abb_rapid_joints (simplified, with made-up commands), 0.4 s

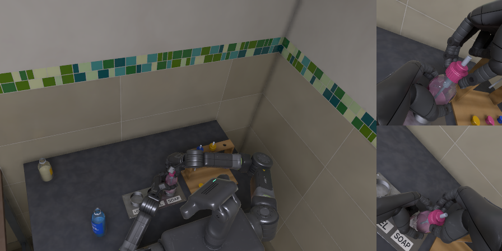R joints 72 37 -73 118 48 -86 62, 449 -80 162, -3 0 -100, 97 23 -3, 26, tips 16 26 124, 24 66 125, 7 66 124, -10 43 56, -22 41 51. L joints 15 13 -41 109 12 -41 82, 450 -83 91, 15 -89 -44, -99 -17 0, 47, tips 16 -15 124, 24 -75 125, 7 -78 125, -10 -43 56, -22 -42 51. Torso joints 351. Base. Camera -320 355 1382, 60 -36 -71, -39 -91 13
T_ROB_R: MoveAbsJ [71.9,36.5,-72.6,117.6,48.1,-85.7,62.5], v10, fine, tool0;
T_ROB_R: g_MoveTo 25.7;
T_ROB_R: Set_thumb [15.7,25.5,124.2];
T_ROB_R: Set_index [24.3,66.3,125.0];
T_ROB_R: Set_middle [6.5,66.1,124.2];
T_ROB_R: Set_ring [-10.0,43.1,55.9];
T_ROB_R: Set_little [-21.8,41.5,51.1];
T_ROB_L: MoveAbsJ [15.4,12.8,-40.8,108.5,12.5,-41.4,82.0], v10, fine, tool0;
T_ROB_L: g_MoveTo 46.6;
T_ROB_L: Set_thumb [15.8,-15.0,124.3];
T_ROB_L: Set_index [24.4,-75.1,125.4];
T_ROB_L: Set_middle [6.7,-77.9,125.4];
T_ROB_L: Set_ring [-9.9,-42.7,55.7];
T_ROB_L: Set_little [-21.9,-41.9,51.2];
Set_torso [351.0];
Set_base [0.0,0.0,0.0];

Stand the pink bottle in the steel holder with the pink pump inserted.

T_ROB_R: MoveAbsJ [77.8,22.3,-80.4,108.9,48.0,-114.8,112.7], v150, fine, tool0;
T_ROB_R: g_MoveTo 10.7;
T_ROB_R: Set_thumb [19.0,58.5,111.1];
T_ROB_R: Set_index [21.0,49.8,119.3];
T_ROB_R: Set_middle [5.9,50.9,118.7];
T_ROB_R: Set_ring [-10.1,43.4,55.7];
T_ROB_R: Set_little [-21.4,41.5,51.1];
T_ROB_L: MoveAbsJ [15.2,12.8,-40.8,108.3,12.3,-41.1,81.9], v10, fine, tool0;
T_ROB_L: g_MoveTo 32.0;
T_ROB_L: Set_thumb [16.3,-49.6,115.3];
T_ROB_L: Set_index [22.3,-56.9,121.3];
T_ROB_L: Set_middle [5.9,-61.6,121.1];
T_ROB_L: Set_ring [-10.0,-43.0,55.5];
T_ROB_L: Set_little [-21.6,-41.9,51.3];
Set_torso [352.3];
